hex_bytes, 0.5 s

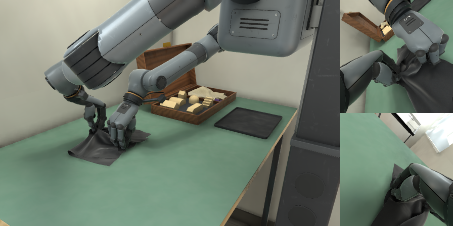R -135 427 855, -5 100 2, -54 -1 -84, 0, tips 17 36 123, 24 52 125, 6 49 124, -14 43 57. L -236 396 910, 1 100 0, -54 1 -84, 0, tips 17 -42 122, 24 -57 124, 6 -54 123, -14 -43 57. Base. Camera 1224, 1 34 94, 100 -4 0

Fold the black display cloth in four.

7EF80E73D80B8347FBFFF80180F7FE800800800800800800800800800800800800800800800FFF800800800800800800800800800800800800800800800
